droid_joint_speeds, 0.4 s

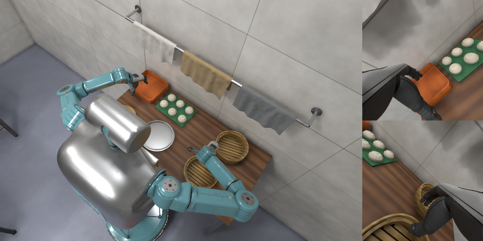R joints 76 62 -99 129 -152 67 -97, 423 -234 112, 0 0 -100, 100 0 0, 62, tips 15 8 124, 21 85 125, 4 85 125. L joints 28 56 -24 118 41 -76 37, 478 325 164, 0 0 -100, -100 0 0, 96, tips 15 12 123, 21 -106 124, 4 -106 125. Torso joints 367. Base. Camera -130 -379 1372, 42 27 -87, 62 -79 6

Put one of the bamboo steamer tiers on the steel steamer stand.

[-0.08, 0.10, -0.03, -0.11, -0.08, -0.20, -0.05, 0.49, 0.000, 0.011, 0.000, 0.000, -0.012, 0.000, 0.000, -0.011, 0.000, 0.00, 0.00, 0.00, 0.00, 0.00, 0.00, 0.00, 0.00, 0.000, 0.000, 0.000, 0.000, 0.000, 0.000, 0.000, 0.000, 0.000, 0.000, 0.000, 0.000, 0.000]
